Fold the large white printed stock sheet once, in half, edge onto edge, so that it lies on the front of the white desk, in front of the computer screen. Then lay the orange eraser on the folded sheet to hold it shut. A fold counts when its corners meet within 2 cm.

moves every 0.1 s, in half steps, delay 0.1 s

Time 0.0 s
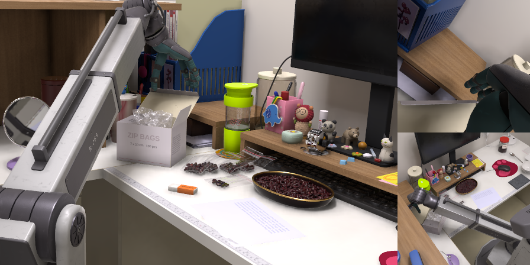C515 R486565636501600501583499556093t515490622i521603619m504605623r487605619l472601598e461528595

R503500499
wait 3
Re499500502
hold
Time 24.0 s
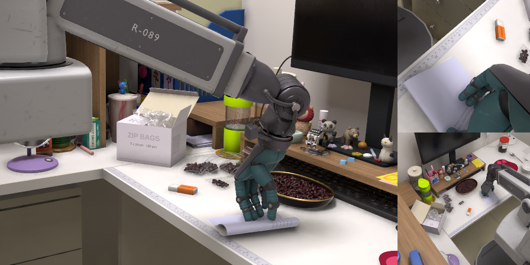C515 R534603503522592468443539573045t515516622i521575623m504575623r488575620l472577607e520537494

R496502505t500511498i500495500m500498500r500496500l500496501
R496504505t500501500i500501500m500501500r500500499l500499500
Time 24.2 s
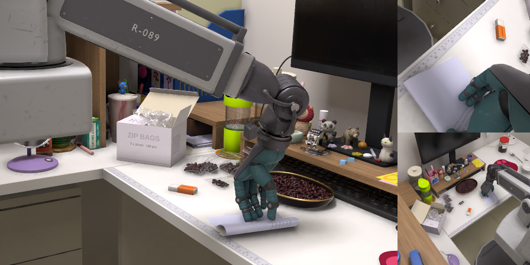C515 R534604504522592467443539572044t515516622i521575623m504575623r487576620l472578607e520537495

R499504504502500501500t500502500i500499500m500500501r500500499
R501504503505500504500t500499501i500502500m500502501r500502500
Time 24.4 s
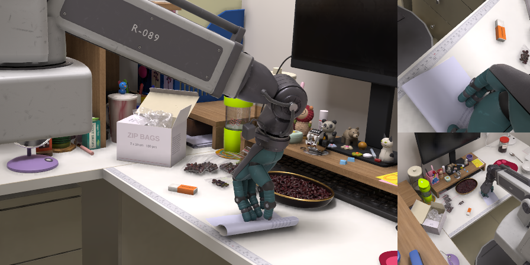C515 R533604504522592467443539572037t515521621i521573623m504573622r488574620l472576608e519538495

Ri500503500m500503501
Rm500504501
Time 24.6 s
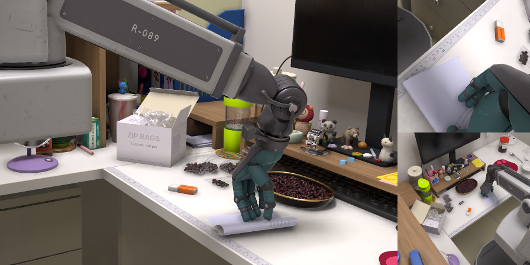C515 R533604504521593469443538573038t515520622i521573623m504572623r487575619l472577607e519538495

Rm499505501
Ri500503501
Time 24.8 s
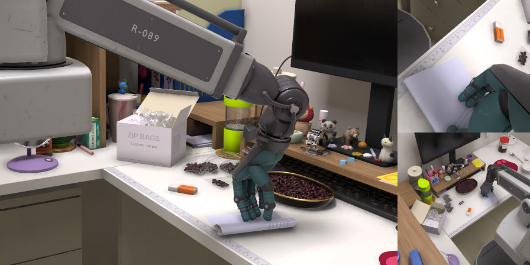C515 R533604504520593469443537573038t515520622i521574623m504573623r487576620l472577607e520538495

Rm499506501
R503504499506500506500t500498500i500506500m500508501r500502500l500502500
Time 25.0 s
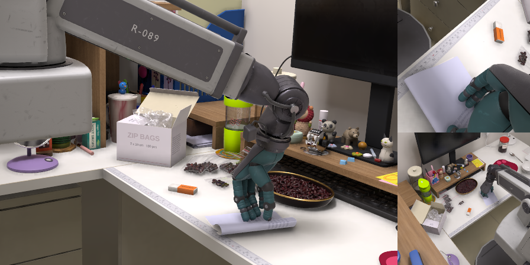C515 R533604504520593469443537573038t515520622i521574623m504573623r487576620l472577607e520538495

R506508494518500515500m500508501
R510510491527500520500i501506500m500508501l500502500
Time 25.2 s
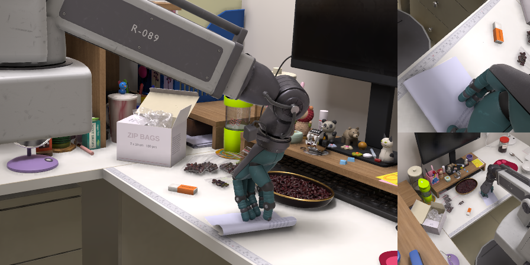C515 R533604504519594471442534574040t515520622i521575623m504574623r487576620l472577607e521538494

R510512491528500523500i501505500m500508501
R509512493526500522500
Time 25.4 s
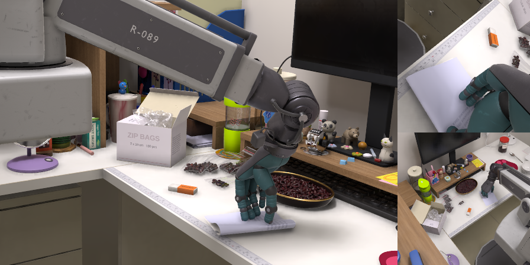C515 R534605504512597480440523577044t515519622i521578623m504576622r487577620l472579607e525540489

R506510496521500518500
R505508498515500512500t500495500m500510501r500504500l500504499
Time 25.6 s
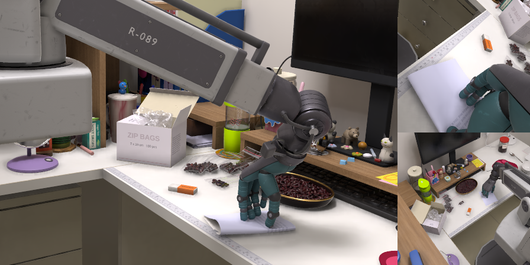C515 R534605503504599490439510578045t515519622i521581623m504577622r487578620l472579607e529543485

R505508498t500493500m500510501
R503508497t499492500m500507500
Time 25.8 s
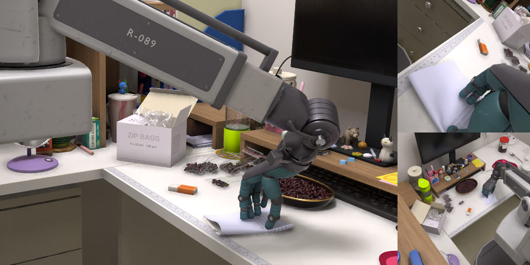C515 R534606503500600496438503579047t515520622i521581623m504581623r487579620l472580607e532545482

R503506497t499491500
R506502496t499488501i500502500m500507500r500503500l500502499
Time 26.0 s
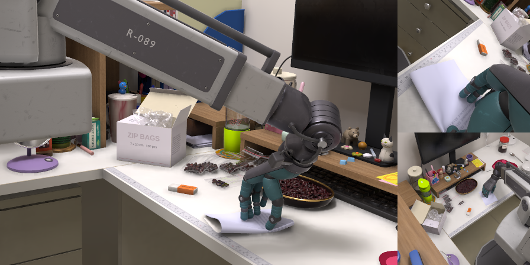C515 R534606503499600497438502579049t515519621i521581623m504583623r487581620l472583606e532546482

R506494496t499487501
R504484495t500491500m500504500r500501500
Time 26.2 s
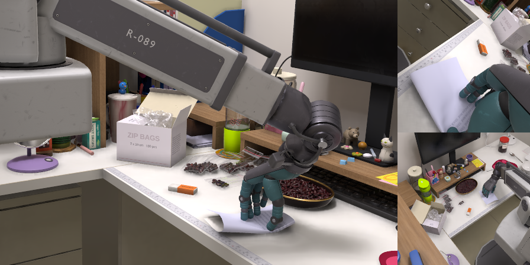C515 R534606503499600497438502579054t515515621i521582623m504585623r487582620l472583606e532545482

R502472494t501510499i499495500m500494500r500496500l500497501
R505462487t502522498i499490500m500490500r500495500l500496501
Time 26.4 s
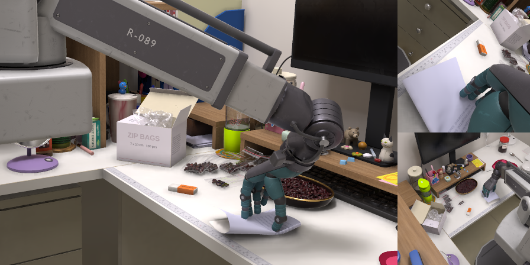C515 R535605502499600497438502579065t514507622i522583623m504590623r487584620l472585606e532544481

R508454477t502527496i499487499m500489499
R510454472t500492501i500505500m500501500r500504500l500503499
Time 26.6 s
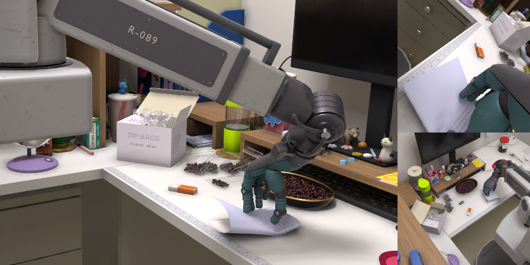C515 R535600501499600497438502579048t515518621i521578623m504584623r487580620l472582606e532541480

R513462471t499487502i500508500m500501500r500503500l500503499
R511476476t499485502i501510500m500504500r500504500l500503499
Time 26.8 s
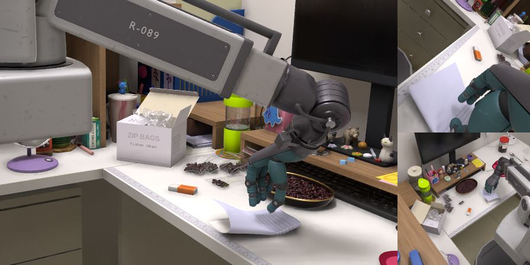C515 R536595498499600497438502579035t516527620i520574623m504580623r487580620l472582606e533536478

Rm500501500
Rl501500500
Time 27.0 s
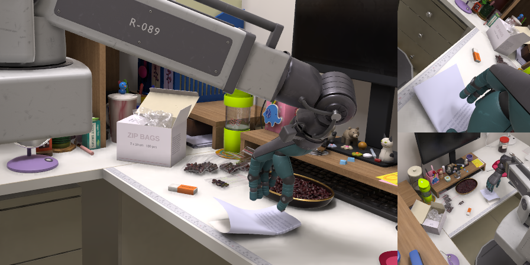C515 R537592495499600497438502579053t515514622i521582623m504582623r487583620l472584606e534534475

Rl500501500
Rt500499500
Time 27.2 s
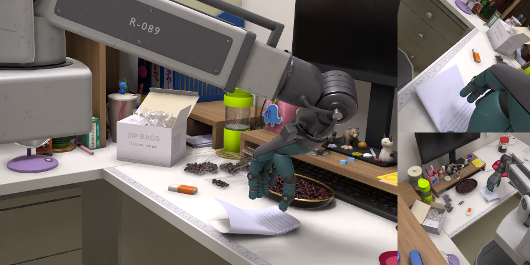C515 R537592495499600497438502579056t515513622i521584623m504583623r487584620l472585606e534534475

R498502506502498501500
R488506515504494499500
R479506529504492499500t500497500i500503500m500503500r500503500l500502499
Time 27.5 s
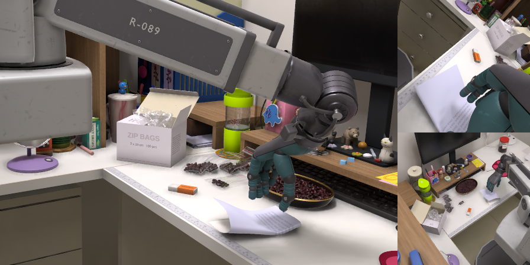C515 R536592495499600498437501578057t515512622i521584623m504583623r487584620l472585605e533534476

R470502542504488499500t500494500i500506500m500507500r500506500l500505498
R459498555503482499500t500491500i500509499m500509500r500509500l500507497
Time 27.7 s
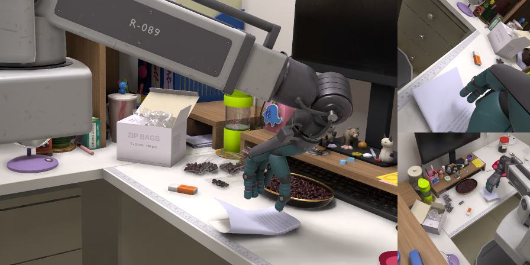C515 R534593499500600499435500576060t515510622i521585623m504585623r487586620l472586605e531535480

R446496574502478501500t500490500i500509498m500510500r500510500l500507497
R437500586500474500500l501504499
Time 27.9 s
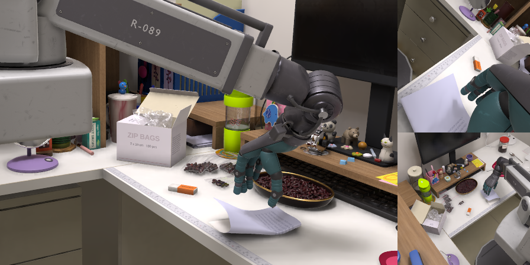C515 R530593503500600500431500572069t515506622i521590623m504590623r487590620l472590604e529534483

R436506590500472500500
R436512590502474501500
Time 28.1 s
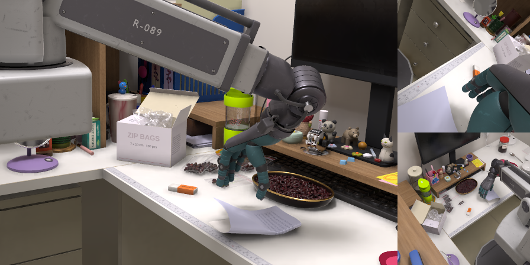C515 R524593513500600499424501565080t515501622i521595622m504595623r487596620l472594602e524534492

R434516589501474503500l500501499
R438516584501474503500
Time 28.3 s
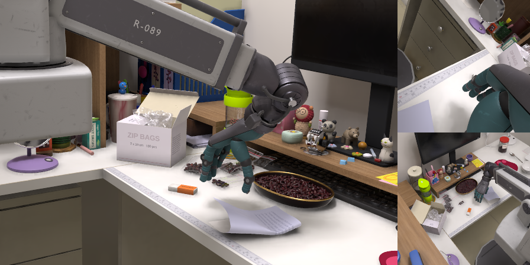C515 R515594525501600499417501556082t515500622i521596621m504596623r487597620l473594602e517536506

R445516576502476501500
R456514563502482501500
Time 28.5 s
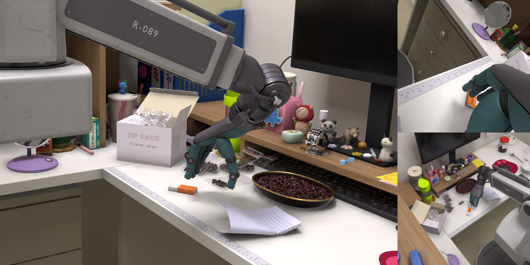C515 R509596531500600499413501549082t515499622i521596621m504596623r487597620l472595602e515536511

R465512549502486501500
R474508537501490503500
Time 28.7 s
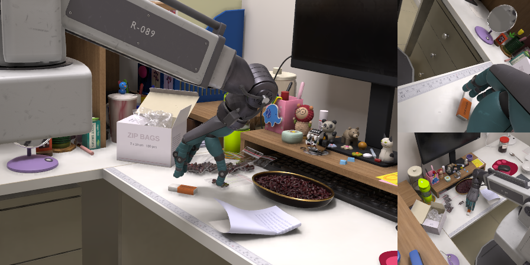C515 R504597538501600499410501543082t515499622i521596621m504596623r487597620l472595602e511538518

R480506531501492503500
R486506522502494501500
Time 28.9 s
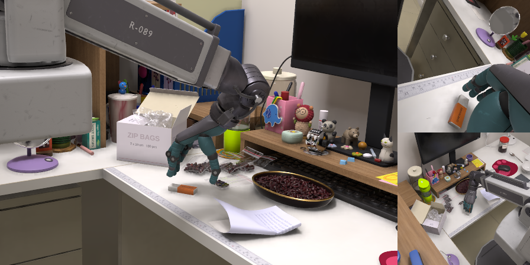C515 R500598543500600499408500538082t515499622i521596621m504596623r487597620l472595602e509539524

hold
hold
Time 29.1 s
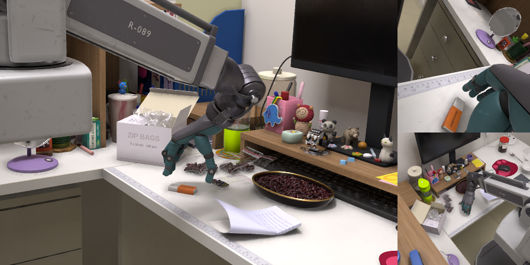C515 R499599545500600499407500536082t515499622i521596621m504596623r487597620l472595602e508539525

hold
hold
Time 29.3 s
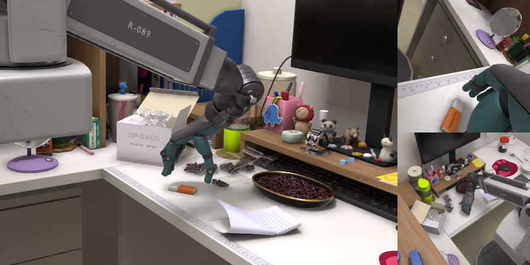C515 R499599545500600500407500536082t515499622i521596621m504596623r487597620l472595602e508539525

R497508503
R493516508
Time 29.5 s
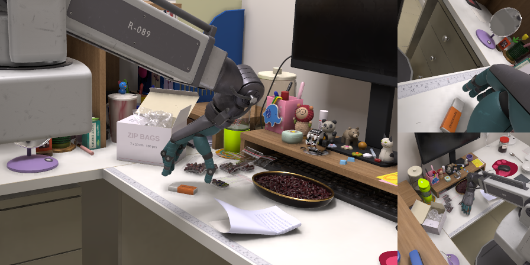C515 R499599545500600500407500536082t515499622i521596621m504596623r487597620l472595602e508539525

R493520508
R496520505
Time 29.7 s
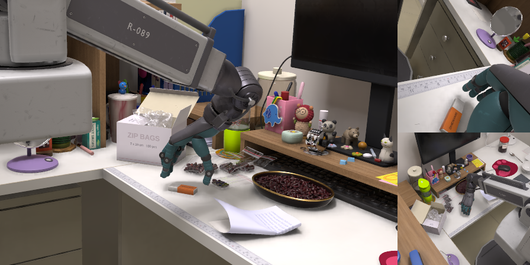C515 R498601547500600500407500536082t515499622i521596621m504596623r487597620l472595602e507542526

R497520501502498501500
R500518500
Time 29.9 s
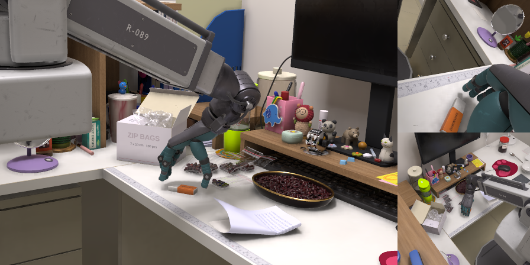C515 R497603547500600500407500536082t515499622i521596621m504596623r487597620l472595602e507542526

R503514499
R503510499
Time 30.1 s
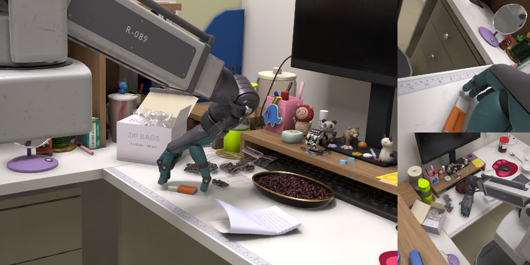C515 R497605547500600500407500536082t515499622i521596621m504596623r487597620l472595602e507545526

R502506501
hold
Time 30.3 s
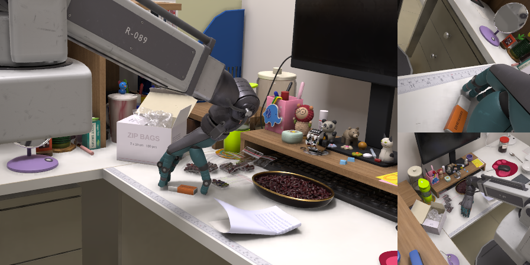C515 R497606547500600501407500536082t515499622i521596621m504596623r487597620l472595602e507545526

hold
Rt500501500i500498500m500498500r500499500l500499501
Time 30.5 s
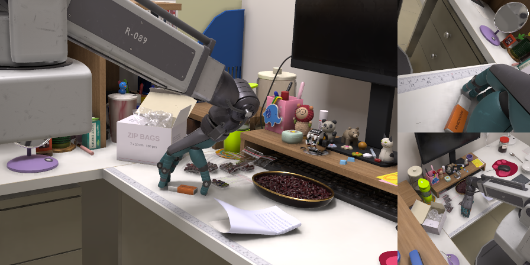C515 R497606547500600501407500536082t515499622i521596621m504596623r487597620l472595602e507545526

Rt500505500i500495501m500495500r500496500l500496502
Rt500508500i500492501m500491500r500492500l500493503
Rt500511500i500490501m500490500r500490500l500492503
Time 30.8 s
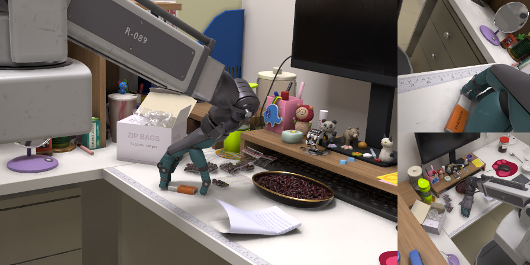C515 R497606547500600501407500536073t515503622i521591622m504591623r487592620l472591603e507545526

Rt500510500i500490501m500489500r500489500l500491503
Rt500508500i500492500m500495500r500490500l500496501
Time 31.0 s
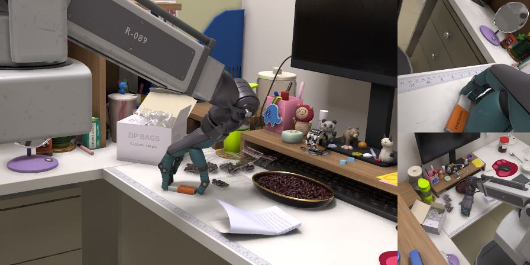C515 R497606547500600500407500536063t515508622i521586623m504586623r487587620l472587605e507545526

Rt500503500i500498500m500499500r500496500l500495501
Rt500501500i499497500m500499500r500496500l500496501
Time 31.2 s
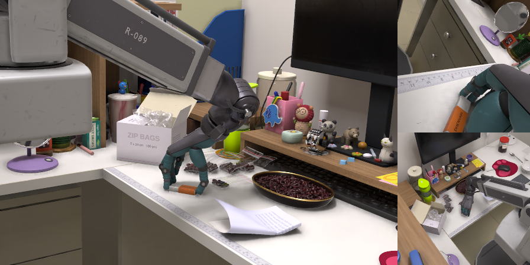C515 R497606547500600500407500536059t515509622i521583623m504584623r487581620l472583606e507545526

Rt500507499i499494500m500497499
Rt501513499i500491500m500496499
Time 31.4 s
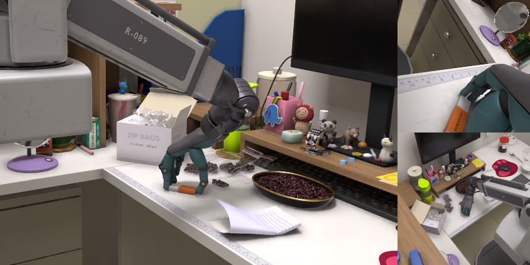C515 R497606547500600500407500536060t515509622i521583623m504584623r487580620l472581607e507545526

hold
Rt501515498i500487500m500491500r500497500l500497500
Rr500495500l500495501
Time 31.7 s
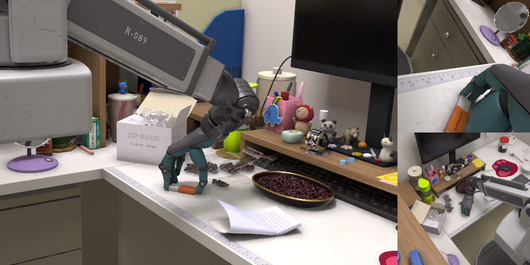C515 R497606547500600500407500536058t515510623i521583623m504583623r487578620l472580607e507545526

hold
hold
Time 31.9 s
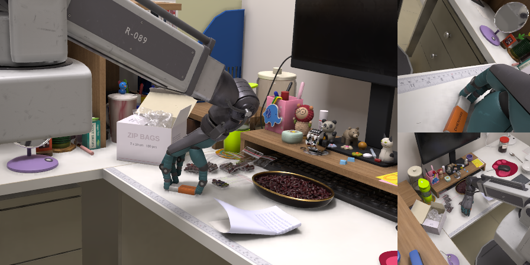C515 R497606547500600500407500536057t515510623i521582623m504582623r487575620l472576607e507545526

R503488499
R503474497
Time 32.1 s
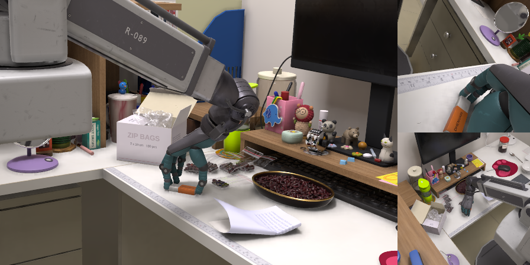C515 R497606547500600500407500536057t515510623i521582623m504582624r487574620l472575608e507545526

R508464490499498502500
R517458481499496502500
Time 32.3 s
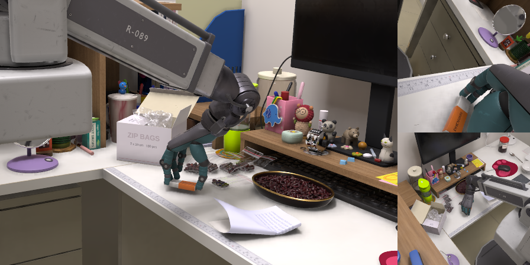C515 R497602547500600501406500535057t516510623i521582623m504582624r487574620l472575608e507543526

R532454463500490500500
R546452442500484500500t499515497
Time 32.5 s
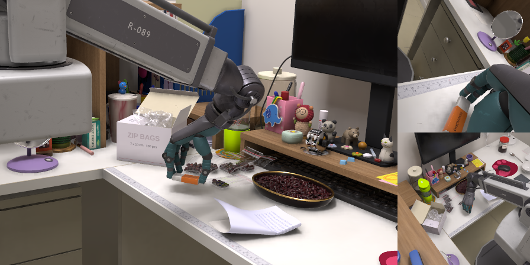C515 R499598544500600500406499533057t516510623i521582623m504582624r487574620l472575608e508540524

R555462428500482500500
R561476424500482500500
